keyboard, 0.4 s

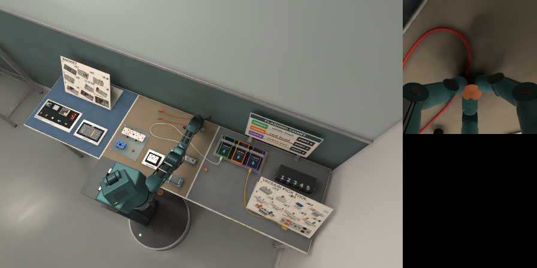R -81 1830 846, 0 100 0, -18 0 -98, 10, tips 0 -13 152, 14 8 152, -11 6 152. Base. Camera 1848, -3 91 40, 100 3 0

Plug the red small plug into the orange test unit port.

> r4 s2 x10
